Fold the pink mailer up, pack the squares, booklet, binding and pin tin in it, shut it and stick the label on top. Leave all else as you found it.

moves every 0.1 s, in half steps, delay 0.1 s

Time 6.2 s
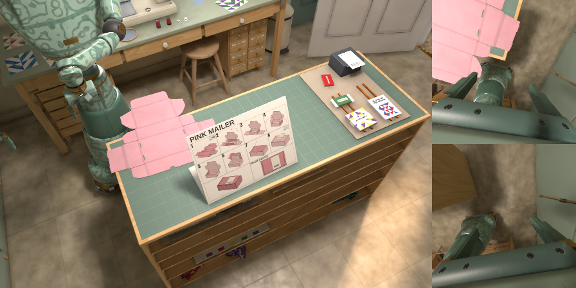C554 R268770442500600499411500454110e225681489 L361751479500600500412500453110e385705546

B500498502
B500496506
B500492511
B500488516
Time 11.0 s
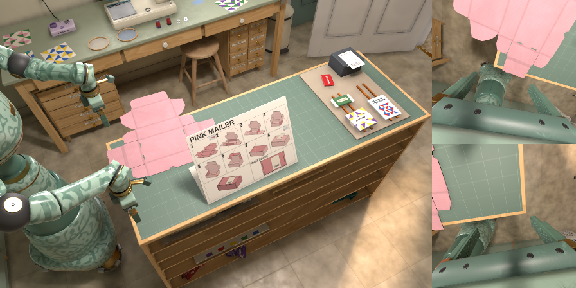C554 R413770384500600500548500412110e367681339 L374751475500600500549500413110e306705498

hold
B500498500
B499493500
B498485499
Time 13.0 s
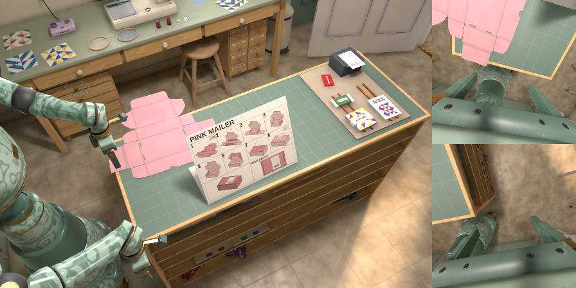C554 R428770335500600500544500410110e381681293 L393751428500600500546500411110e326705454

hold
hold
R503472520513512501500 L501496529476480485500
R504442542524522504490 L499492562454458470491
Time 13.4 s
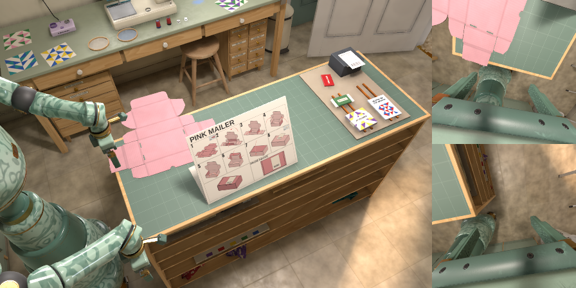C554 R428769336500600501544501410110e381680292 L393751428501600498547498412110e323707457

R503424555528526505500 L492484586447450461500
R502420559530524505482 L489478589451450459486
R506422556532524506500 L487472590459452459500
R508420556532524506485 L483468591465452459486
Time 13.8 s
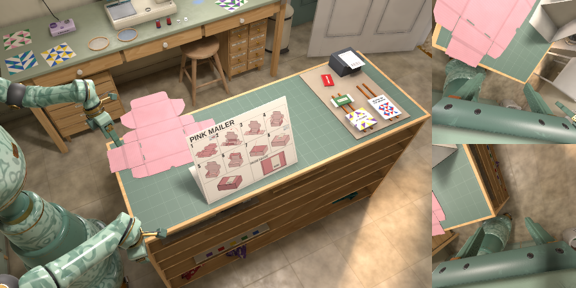C554 R429753348499597522526522406085e381674288 L391747446535589470567454441087e300716471

R506418558531522509500 L478464594469454458500
R502416559531520509485 L472462597475456459486e388520497
R502414559531520509500 L469458600482456459500
R504414557531520511485 L465456599486458458486
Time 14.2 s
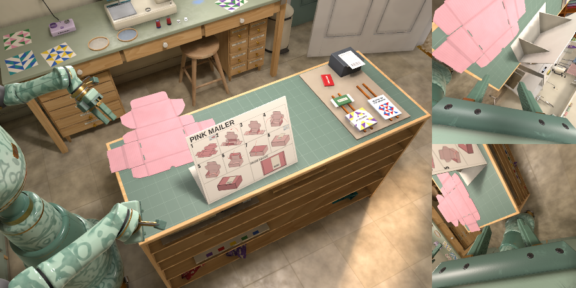C554 R430736360499590544509544411055e381670286 L386739465568567470562425475059e276720471

R504414557534518512500 L462454598489460457500
R502414557534518512495 L460454598492462459495e424500469
R499414556532518515500 L458452599494464460500e435498469
R501414553533516517500 L454450598499464461500e441496471
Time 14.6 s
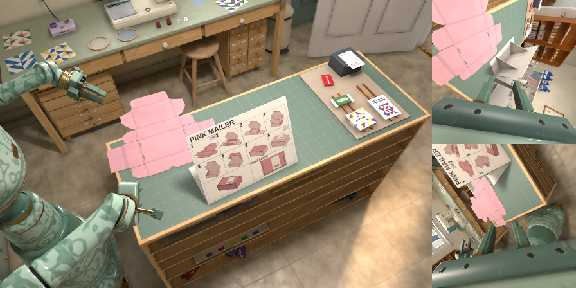C554 R431717372499577564493564424035e381667285 L378729485590541488541409496040e260720466

R500414551533514517500 L453450594501466461500e447494478
R498418550531514519500 L452450588503468460500e451490485
R499422548532516521500 L448450583505470460500e453486495
R498430542530514521500 L451456576505474464500e462488495
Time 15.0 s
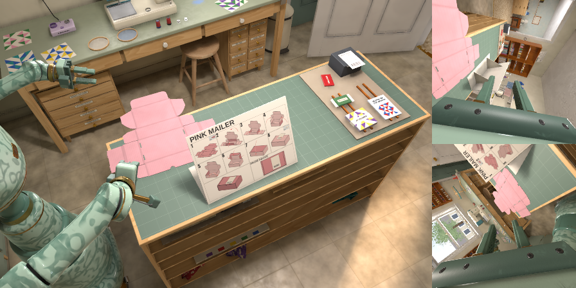C554 R430700383498559580475578442035e382667286 L368719504598514510514401501040e249718464

R498456525518508514500 L469474549503482477500e480494495
L488490519
hold
hold
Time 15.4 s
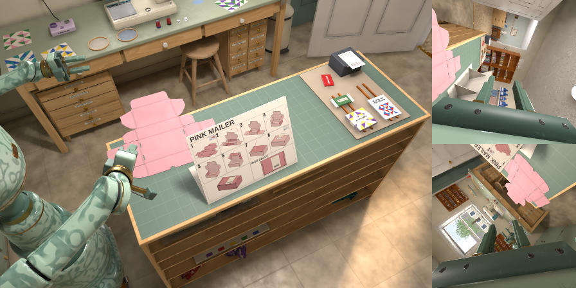C554 R430692387498550586466581452035e383667287 L363714512598500520500400500040e247717463

hold
R498502500 L498502500
R498510500e500512500 L498510500e496506507
R500518500e500522500 L500518500e491512515
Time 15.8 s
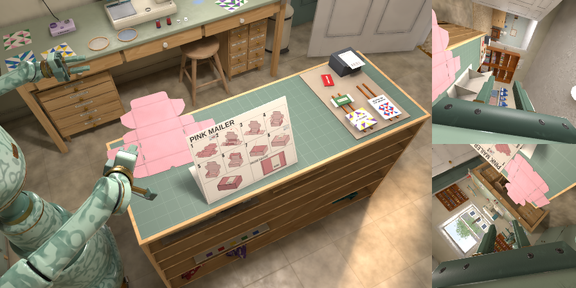C554 R430693387498550586466581452035e383668287 L362714512598500520500400500040e246718464

R500526500e500530500 L500526500e491520515
R500530500e500534500 L500530500e493526512
R500538500e502538500 L498538500e494534510
R500544500e502544500 L500544500e496538507
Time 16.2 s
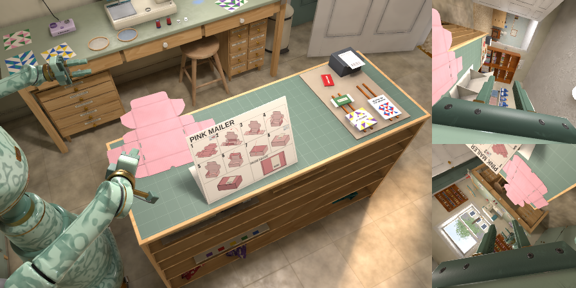C554 R430699387498550586466581452035e383675287 L363721512598500520500400500040e245723466

R500550500e500546500 L500550500e499540502
R500550500e500546500 L500550500e500540498
R500544500e500542500 L500546500e500540500
R500542500e502540500 L500544500e500540500
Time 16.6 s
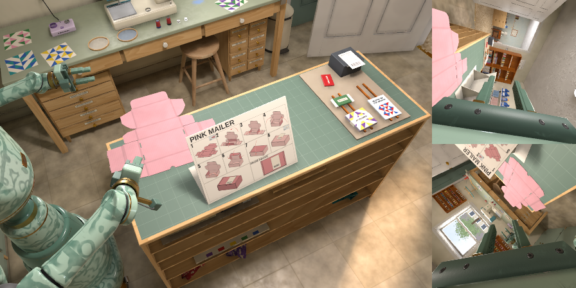C554 R430709387497550586466581452035e383685287 L363731512598500520500400500040e245732466

R500542500e501540498 L498542500e499540502
R498542500e501542498 L498542500e497540503
R498542500e501542498 L500542500e499540502
R500540500e502540500 L500540500e499540502
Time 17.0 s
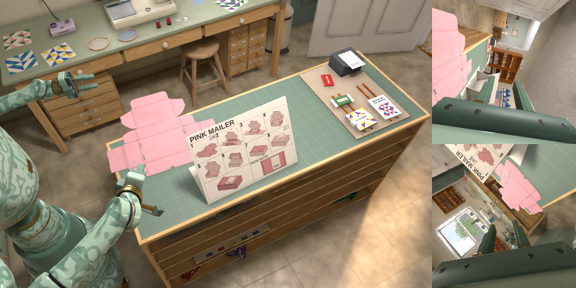C554 R430719387498550586466581452035e383693286 L363741512598500520500400500040e245740467

R500542500e502542500 L500540500e500540500
R500540500e502540500 L500540500e500540500
R500540500e501538498 L500540500e498538500
R500538500e503536497 L500538500e498538500
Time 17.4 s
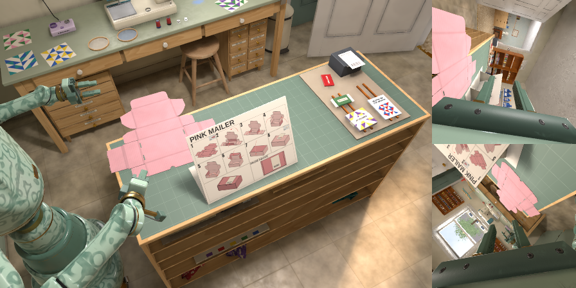C554 R431728387498550586466581452035e384702286 L363750512598500520500400500040e245749467

R500542498500500502500e501538498 L500542500e501540496
R500538500e501538498 L500538500e500538498
R500538500e503536497 L500538500e500538500
R500542500e503538497 L498542500e501540496
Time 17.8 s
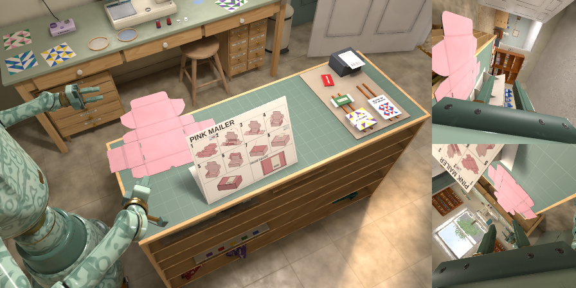C554 R431736387497550586465581452035e384710286 L363758512598500520500400500040e245757467

R500542500e503538497 L498544500e503542495
R500540500e503536497 L500540500e500540498
R500542500e503538497 L500542500e503540495
R500542500e501536498 L500540500e503540495
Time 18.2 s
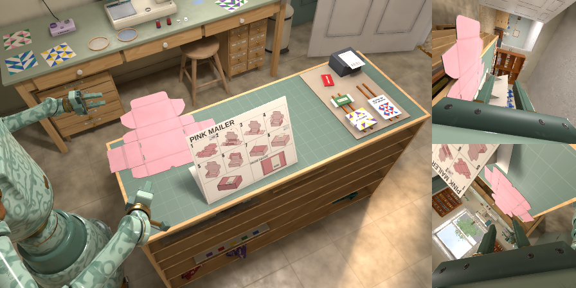C554 R431745387497550586465581452035e385718285 L363767512598500520500400500040e245766466

R498540500e503534497 L500540498e501540496
R500540500e503534497 L500540500e501540496
R500540498e503534497 L498540500e501538498
R500540498e503534497 L500540500e503540495
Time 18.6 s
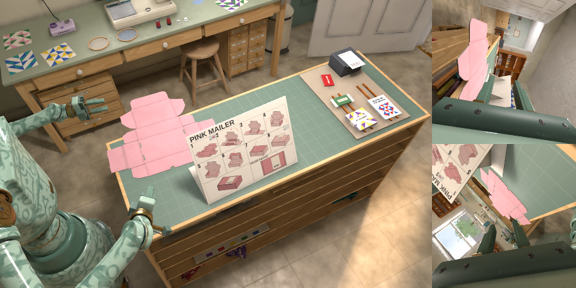C554 R431754387497550586465581452035e386725285 L363776512598500520500400500040e246774465

R498540500e503534497 L500540500e503540495
R500540500e505532497 L500540500e504540493
R500542500e505530497 L500542500e504540491
R498540500e505528497 L500540500e504540493
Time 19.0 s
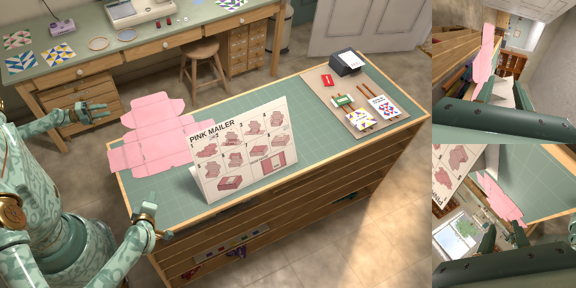C554 R431763387497550586465581452035e387732284 L363785512598500520500400500040e246783464

R500540500e505528497 L500542500e504540491
R500540498e505528497 L498540500e504538493
R500540500e503526497 L498540500e504538491
R500538500e505522497 L500536498e504538493
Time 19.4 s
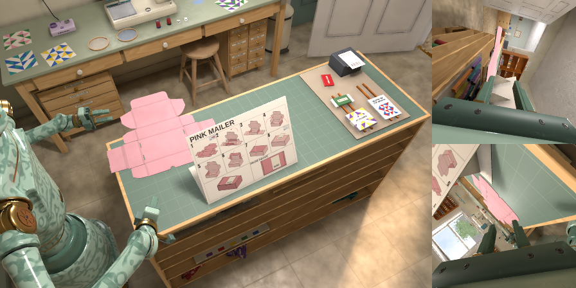C554 R431772387497550586465581452035e388738284 L363794512598500520500400500040e247791462

R500536500e505518497 L500536500e504538493
R498532499e505512497 L500532500e501536498
R498526499e505506497 L500526500e500532500
R498520500502500500500e504504499 L498520500e500524498
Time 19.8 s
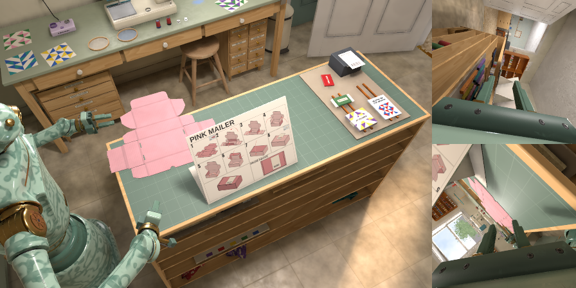C554 R430780387497550586465581452035e389740283 L363801512598500520500400500040e248799462

R500512500 L498512500e503514495
Le503506495
R498500499
L500500500
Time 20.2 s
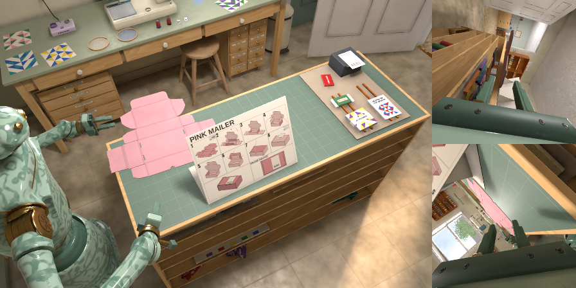C554 R430781387497550587466581453035e389740283 L362803512598500520500400500040e248800461

hold
hold
L525498502502506500496
L550496504502510500492
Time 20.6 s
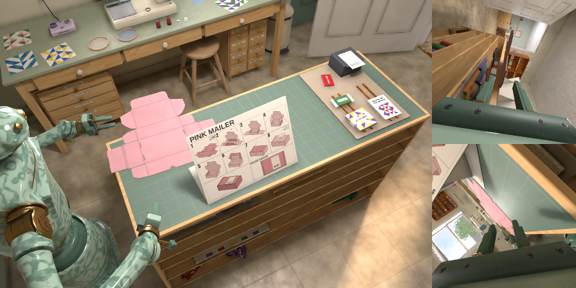C554 R430781387497550587466581453035e389740283 L363803512598500520500400500040e249801463

L557496507500508500500
L549498506498504500496
L534498506
L519500503
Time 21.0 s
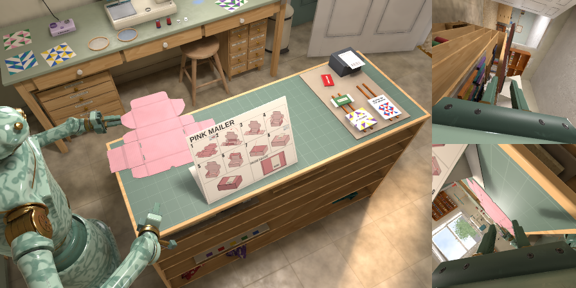C554 R430782387497550587465581453035e389740283 L374802514599500515500400500028e255802475

L509500502e502496516
hold
hold
L498500499500500500472
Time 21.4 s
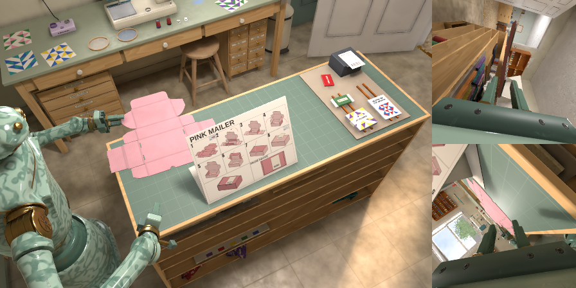C554 R430782387497550587466581453035e389740283 L376802514599500515500400500028e255802477

hold
hold
hold
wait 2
L489496499
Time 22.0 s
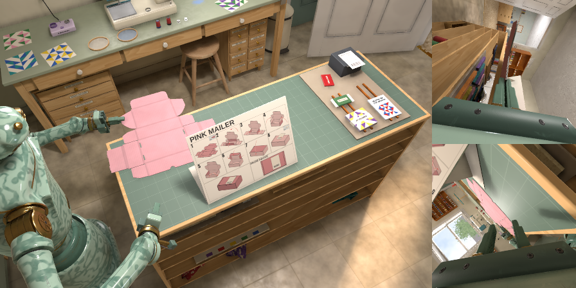C554 R430782387497550587465581453035e389740283 L376803514599500515500400500002e255802477

L476494496
L458494490
L443494487
L433496486500504500500
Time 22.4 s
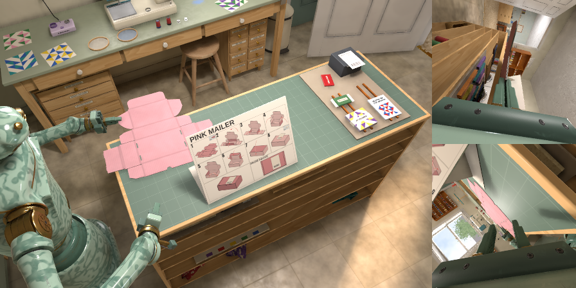C554 R430782387497550587465581453035e389740283 L370802513599500515500400500002e249800470

L431498486500508500500
L438498491501514498500
L450500498501520498500
L469500508500526498500
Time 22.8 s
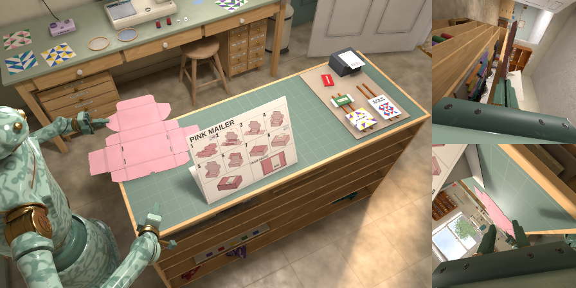C554 R430782387497550587465581453035e389740283 L356801510600500506500400500002e243796463

L487500514500530500500
L503500520500534500500
L515500521500534500500
L530500520500536500500
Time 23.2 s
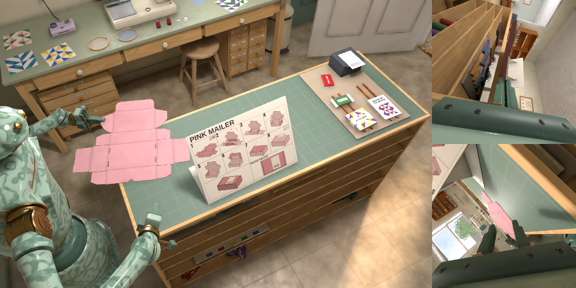C554 R430782387497550587465581453035e389740283 L354802513598500482500400500002e245795479

L541500517500536500500
L549500515500536500500e573508579
L554498511500536500500e589518562
L559498506500536500500e598514556
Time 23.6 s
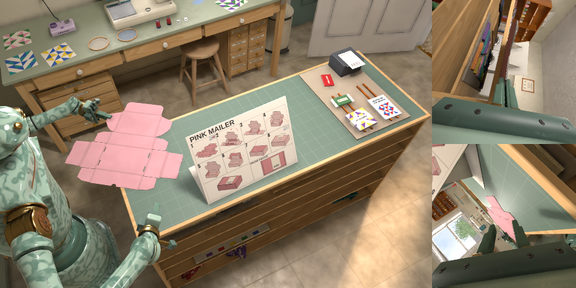C554 R430782387497550587465581452035e389740283 L363802516590499456499400500002e261796496

L562500501500534500500e603508551
L563500497500534500500e608502544
L564498492500534502500e607494540
L557498490502530501500e600490529
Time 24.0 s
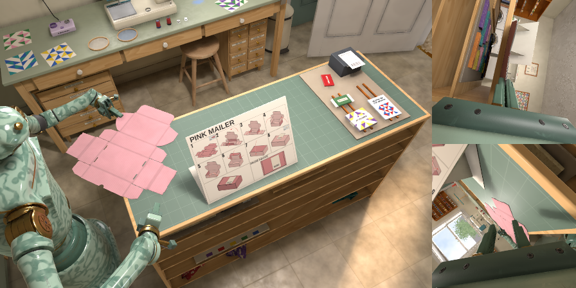C554 R430782387497550587465581452035e389740283 L376802517575499433500400501002e284796507

L549498490502524500500e590490515
L537500491500518500500e573492505
L525502492500512500500e552494502
L513502495500506500500e527498500
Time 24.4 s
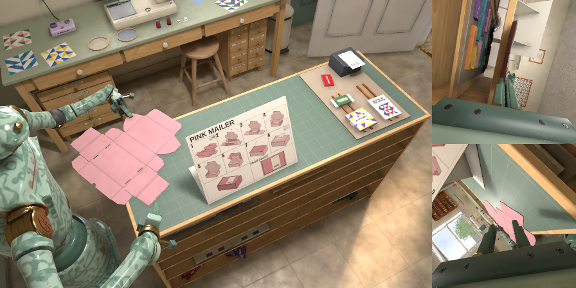C554 R430782387497550587465581452035e389740283 L386802515562500422500400500002e299794509

hold
hold
hold
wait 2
L498496500
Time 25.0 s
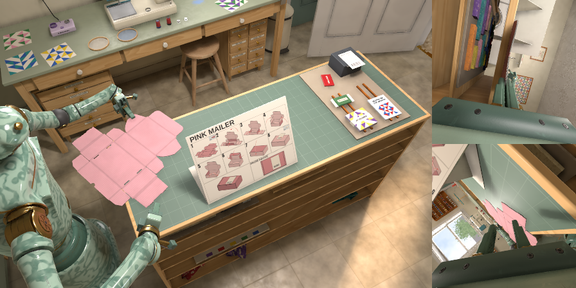C554 R430782387497550587465581453035e389740283 L387802515561500421500400500002e301794509

hold
hold
hold
L507502494500508500500
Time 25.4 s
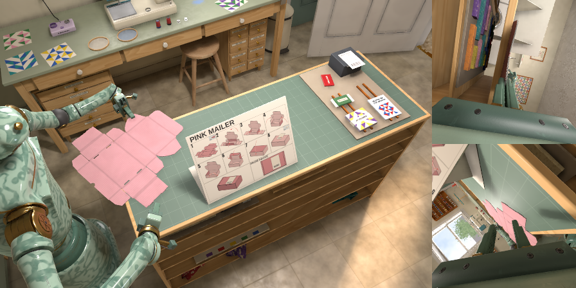C554 R430782387497550587465581453035e389740283 L387802515561500421500400500002e300794509

L514502488500514500526
L512502491
L503500495
hold
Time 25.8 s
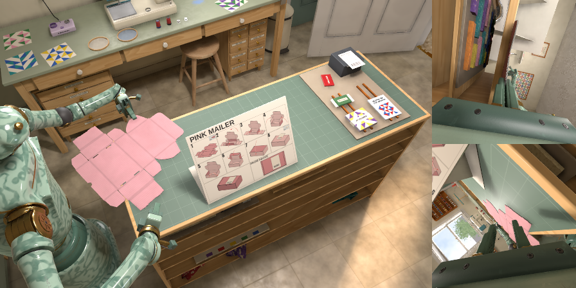C554 R430782387497550587465581453035e389740283 L389802513556500417500400500009e305792510

hold
L500500500
L499500502
L489498515e505498503
L480498530500498500508e502498501
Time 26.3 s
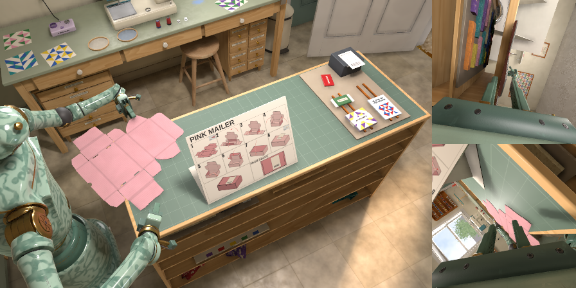C554 R430782387497550587465581453035e389740283 L388802514556500417500400500028e305792510

L475498539500488500500e486508495
L471500542500478500509e468518487
L471500542500470500500e452526479
L474500537500468500500e449528476
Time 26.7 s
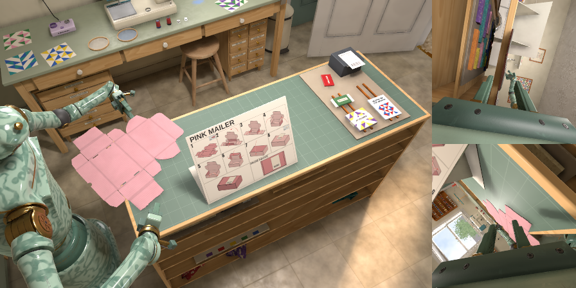C554 R430782387497550587465581453035e389740283 L382802523567500426500400500045e299795508

L485500522500478500500e465518482
L494498508
hold
hold
